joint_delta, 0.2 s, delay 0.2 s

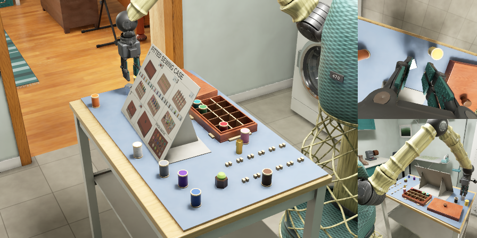R joints 143 29 -24 91 -10 -45 69, 672 -670 101, -1 0 -100, -99 15 1, 34. Torso joints 606. Base. Camera 1631 1027 1032, -49 -70 -51, -81 59 -3

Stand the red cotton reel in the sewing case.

R401492567346524427517500 B500500500
